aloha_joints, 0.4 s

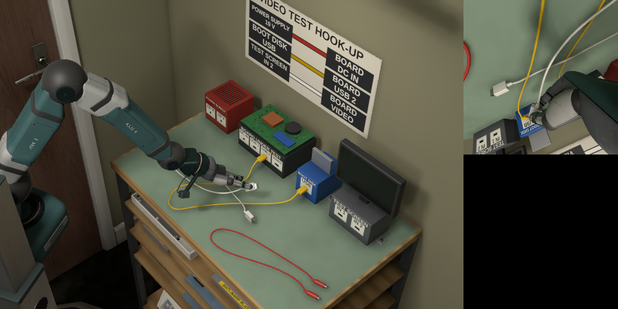R joints 57 27 121 -24 -124, 362 -527 72, 5 -98 -17, 69 16 -71, 0, tips 15 35 124, 17 56 125, 7 45 63. Torso joints 571. Base. Camera -802 -910 1382, 67 25 -70, 34 -94 0
[0.989, 0.477, 2.104, -0.415, -2.170, 0.00, 0.015, 0.035, 0.124, 0.017, 0.056, 0.125, 0.007, 0.045, 0.063, 0.571, 0.000, 0.000, 0.000]

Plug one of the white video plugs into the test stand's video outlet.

[0.941, 0.508, 2.002, -0.248, -2.703, 0.00, 0.018, 0.048, 0.120, 0.018, 0.044, 0.120, 0.007, 0.045, 0.062, 0.571, 0.000, 0.000, 0.000]
